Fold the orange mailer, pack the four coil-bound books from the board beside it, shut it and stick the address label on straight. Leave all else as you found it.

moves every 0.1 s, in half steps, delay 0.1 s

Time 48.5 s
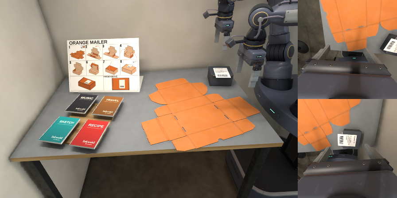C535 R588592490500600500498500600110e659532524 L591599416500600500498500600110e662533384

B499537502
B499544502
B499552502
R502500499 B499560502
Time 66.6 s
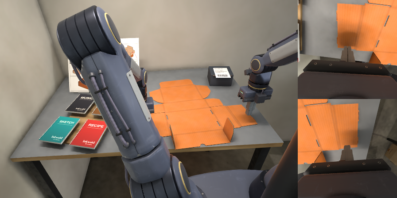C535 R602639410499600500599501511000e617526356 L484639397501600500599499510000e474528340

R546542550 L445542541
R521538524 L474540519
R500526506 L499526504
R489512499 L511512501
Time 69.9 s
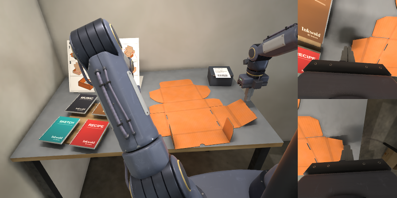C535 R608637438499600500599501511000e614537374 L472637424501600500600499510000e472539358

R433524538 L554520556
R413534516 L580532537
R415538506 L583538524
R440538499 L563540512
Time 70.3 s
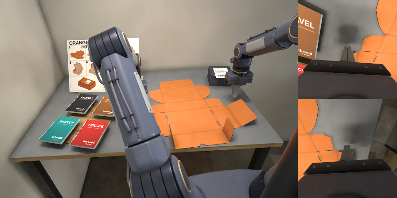C535 R594643446499600500599501511000e605542381 L484642435501600500600499510000e479544368

R468536498 L535536505e508520523
R485524498 L516524500
R482512496 L514512498
R487502497 L514504498
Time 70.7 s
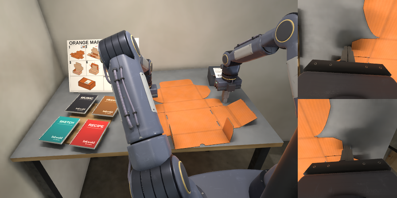C535 R588649446499600500599501510000e602545384 L491649436501600500600499510000e480547371

R491500496 L510498499
R489494497 L510494499
R489488497 L510488499
R489480497 L512480499
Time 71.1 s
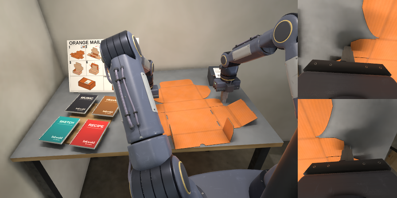C535 R587649446500600500599500510000e601544383 L491649436500600500599500510000e481547371

R489476497 L514474498
R485468498 L518468499
R481464497 L523464500
R474460494 L529460501
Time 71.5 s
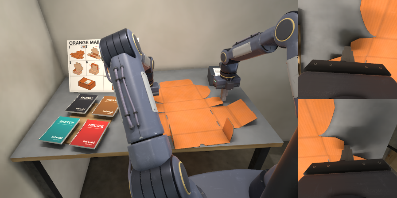C535 R586645446501600500599499510000e601543382 L492645436499600500599501510000e482545370

R467460494 L535458501
R459462492 L544460503
R452466492 L550466503
R449474493 L552474503
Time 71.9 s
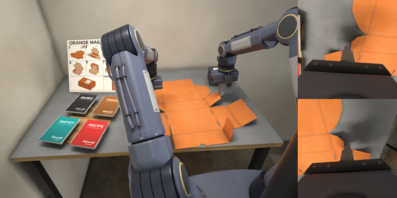C535 R580635445500600500599500510000e599539378 L498635437500600500599500510000e485542368

R447482493 L552482503
R444492492498500509500 L557492504502502491500
R446502491498500517500 L554500502502500483500
R450514492498500523500 L552512503502500477500
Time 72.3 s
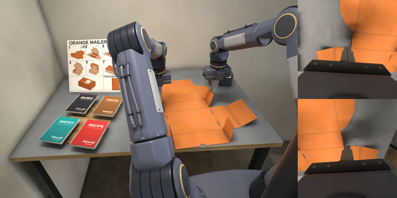C535 R569631444496600500599504510000e596539378 L509631438504600501599496510000e488541368

R453526494497500528500 L548524502503500472500
R457530495497500530500 L542534501503500470500
R465534493497500530500e522520519 L535534501503502470500
R471534493499500527500e520520520 L529534501504500474500
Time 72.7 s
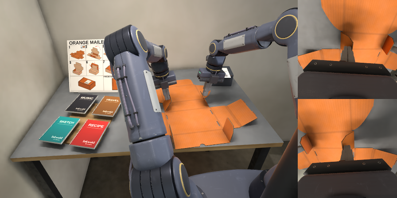C535 R561635444480598498598520510000e599541380 L517635439520598502597480510000e485544370

R478534495497500521500 L523532500503500479500
R482532496499500513500 L518532499501500487500
R489530497 L515532500
R491524496 L510526499
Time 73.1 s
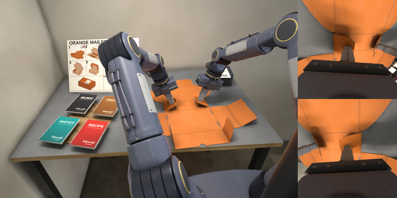C535 R556643443466594496593534509000e602545384 L522642439534594504593466509000e480549372

R498514499
R504486499499500496500 L495486497501500504500
R514458498502500491500 L487458497500500508500
R529440501503500479500 L472442495499500521500
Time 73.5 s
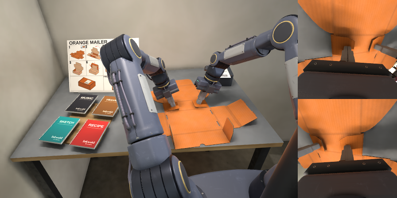C535 R555644443467594496594533509000e601545384 L523644439533594504594467509000e481548372

R546440502504500468500 L455440493496500532500
R566448508503500464500 L434448492495500536500
R580458504504500466500 L420458488496500534500
R573454487503500472500 L433456472497500528500
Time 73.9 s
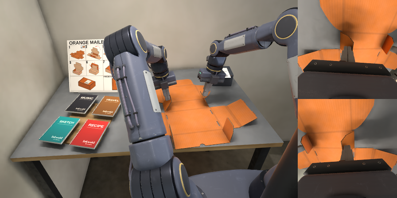C535 R566633444488599499599513510000e598539378 L512633438513599502599487510000e486542367

R550452468501500481500 L456452460499500519500
R526466473501500489500 L479464468501500510500
R509486487
hold
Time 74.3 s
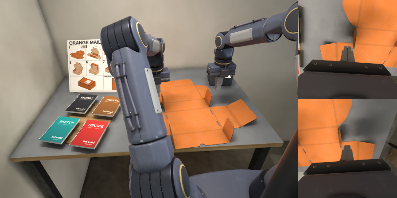C535 R575625440499600500599501510000e599534372 L504625433501600501600499510000e486536362

R500500500 L500500500498500501500
hold
hold
L501500498
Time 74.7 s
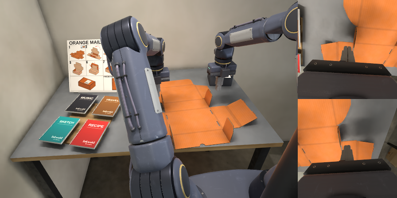C535 R575625440500600500599500510000e599534372 L504625433501600500600499510000e486537362

hold
hold
L501498496
hold
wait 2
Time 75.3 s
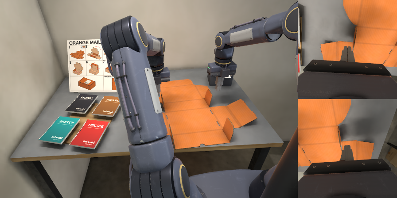C535 R575625440500600500599500510000e599534372 L504625432501600500600499510000e486536362

R501490458502484499540 L507500473508500500530
R505482416506468498540 L513500447517500502500
R504476389508460500540 L517496431521500503500
R505478393506460500540 L516496434519500503500
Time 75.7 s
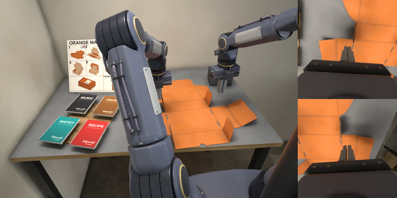C535 R576623429500600503597499524011e602530365 L506625425500600508600499510000e485532356

R507480399506460498540 L515500438517500502500
R505480401506460498540 L514500436519500501500
R501484423505462497540 L514500436519500501500
R499488451505462497539 L516498434519500501500
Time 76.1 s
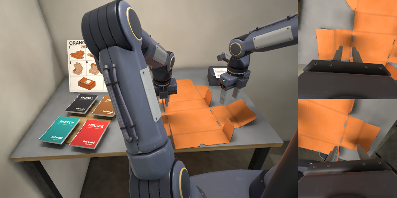C535 R577619407499600508584496554075e614522345 L509625411498597523600499510030e484524338

R496494478503460495500 L516500436519500501500
R494496493503460495500 L516500436519500503500
R491498506505460495500 L516498434519498503500
R491498515505462497500 L514498436519498501500
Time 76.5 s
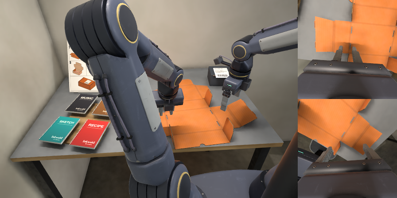C535 R576618405500599511568493573100e616521343 L512626400497594535600500510030e483521329

R491498519505460495500 L514498434519500501500
R489500521505460495500 L515500438517500502500
R489500521505460495500 L515510446515500502500
R492500523505462495500 L513524462511500501500
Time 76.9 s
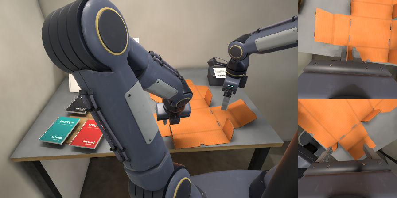C535 R574618409500599514544488589100e615522346 L515626387496588547599499510030e480520317

R490500523507462494500 L507536480
R490500523507462496500 L504540493
R490500523505460497500 L503542497500498500500
R492500523505460495500 L504542499
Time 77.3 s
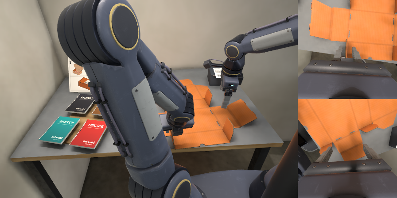C535 R571618415499598518514483597100e614523350 L517634384495587550599500510030e486520323

R489500521505462495500 L503542497
R489498520505464495500 L503538497
R493498512503476497500 L501522498
R499500504 L502508499
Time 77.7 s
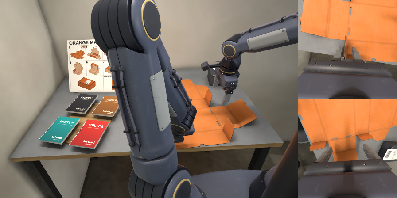C535 R569619419498598520490480597100e613524353 L517642383495587550599500510030e493521333

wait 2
L499498498
hold
R499498496
hold
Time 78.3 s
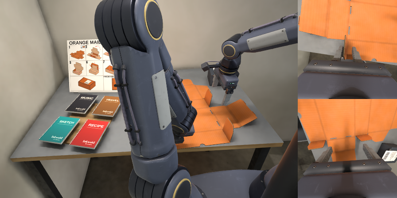C535 R569619419497598520489480597100e613524353 L517642383495586550599500511030e493521333

hold
hold
L499500498500500500470
hold
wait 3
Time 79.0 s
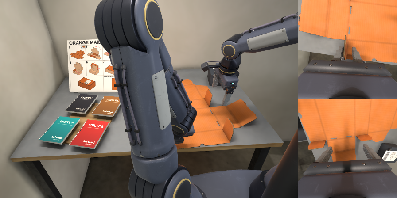C535 R569619419497598520489480597100e613524353 L517642383495587550599500511026e493521333

hold
hold
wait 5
L500498500
hold
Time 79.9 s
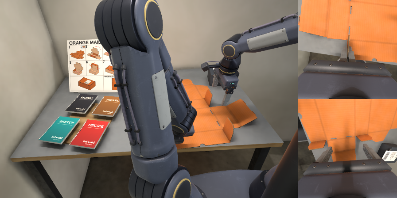C535 R569619419497598520489480597100e613524353 L517642383495587550599500510002e493521333

hold
L499498498
hold
L499498498498500501500
L498496501487500499500e484500494
L497492505477500498500
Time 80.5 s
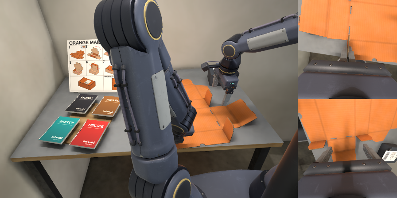C535 R569619419497598520489480597100e613524353 L517642384495587549599500510002e493521333

L498490509470500495500
L501490510466500496500
L501490510462500496500
L500492508460500496500
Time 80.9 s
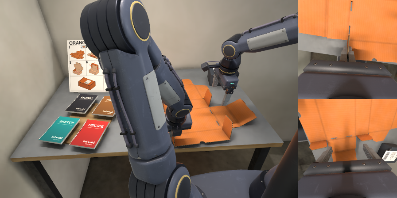C535 R569619419497598520489479597100e613524353 L517640386497595532599500510002e487521332

L500494508460500496500
L501496510460500496500
L501498510458500497500
L499498511458500497500
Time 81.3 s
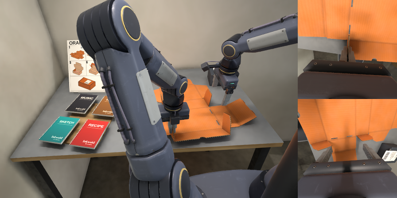C535 R569619419497598520489479597100e613524353 L517638389500600501599500511002e483526343

L499498511460500496500
L497498511459502494500
L499500511459502494500
L499502511460502496500
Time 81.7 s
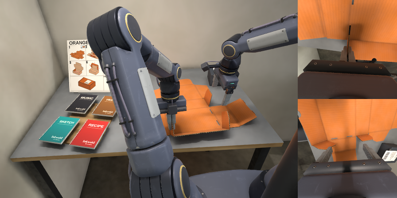C535 R569619419497598520489479597100e613524353 L517637391503597477599499511002e483531353

L499502513460500498500
L497502513460500498500
L497504511460500496500
L497506511460502496500
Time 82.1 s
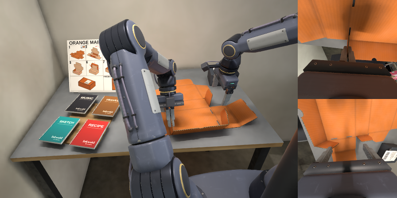C535 R569619419497598520489479597100e613524353 L516637395506585448599499510002e485543369

R501506498 L497508511460502498500
R501520498 L499508511460500498500
R501530498 L498508507468500498500
R499532498
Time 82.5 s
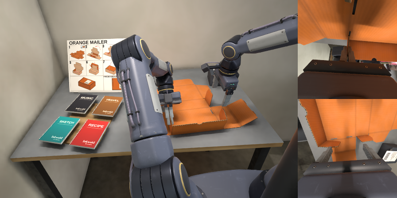C535 R569622419497598520489480597100e613524354 L516638398509568427599499511002e488557380

R499524498
R499518496
R499510498 L499502496
hold
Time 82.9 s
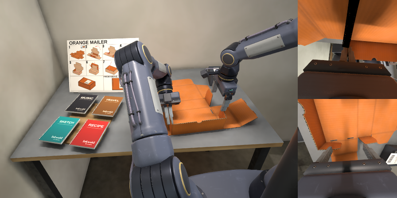C535 R569626419497598520489480597100e612525356 L516638398509565425599499511002e488557381

hold
hold
R499502498 L499502496498502501528
R499504498
R499506498
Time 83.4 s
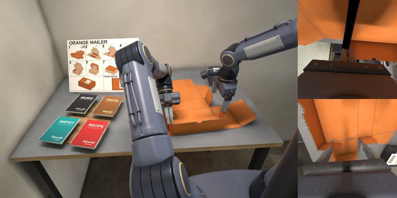C535 R569627419497598520489480597100e611525356 L516638398508564424599499510002e488558381

R499506498 L499494496
L499460496
L499424502502500501500
L495422528511500501500
